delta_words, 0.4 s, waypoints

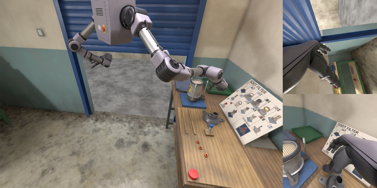R 525 465 797, 2 92 39, 98 -10 19, 52, tips 15 13 125, 23 80 125, 5 80 125, -11 40 66, -27 38 59. L -515 489 1311, -83 49 -25, 37 16 -92, 96, tips 15 12 123, 26 -105 124, 5 -106 125, -16 -106 122, -40 -102 103. Base. Camera 1543, 1 54 84, 100 -1 0

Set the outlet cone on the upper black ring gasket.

R right 14 down 103 near 121 tipaway 13 cw 23 tipleft 6 close 1t500500500i500500500m500499500r500500500l500500500 L right 0 tipaway 0t500500500 B500500500
